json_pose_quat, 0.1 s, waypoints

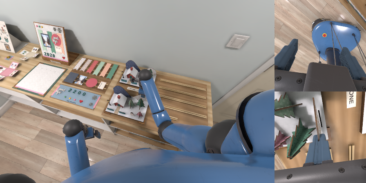R 509 -153 117, 0 0 -100, 87 -50 0, 2. L 299 232 98, 0 -1 -100, 0 -100 1, 94. Base. Camera 98 -15 841, 53 -12 -84, -22 -98 0
{"right": {"position": [0.509, -0.153, 0.117], "rotation": [0.000, 0.866, 0.500, 0.001], "gripper": 0.002}, "left": {"position": [0.299, 0.232, 0.098], "rotation": [0.003, 1.000, 0.000, 0.000], "gripper": 0.094}, "base": [0.000, 0.000, 0.000]}

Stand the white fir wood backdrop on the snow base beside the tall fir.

{"right": {"position": [0.515, -0.149, 0.109], "rotation": [-0.007, 0.864, 0.504, 0.007], "gripper": 0.000}, "left": {"position": [0.299, 0.231, 0.099], "rotation": [0.000, 1.000, 0.000, 0.000]}}
